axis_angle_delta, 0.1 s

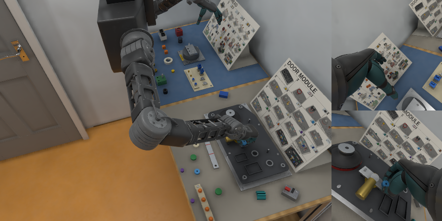R 439 -426 86, 1 1 -100, 95 31 1, 15, tips 15 32 124, 24 62 125, 6 62 125, -10 43 56. L 418 252 254, 0 -1 -100, -98 20 0, 96, tips 15 12 123, 21 -106 124, 4 -106 125, -13 -107 122. Base. Camera 109 -1035 1097, 1 64 -77, 99 -10 -8

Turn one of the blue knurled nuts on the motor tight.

right position: -0.1 0.1 0.0; rotation: 0.01 0.00 -1.00 11.0; gripper: 0.0; thumb: 0.2 1.4 -0.5; index: -0.1 -0.8 -0.3; middle: 0.0 -0.9 -0.4; ring: 0.0 0.0 0.0
left position: 0.0 0.0 0.0
base: 0.0 0.0 0.0
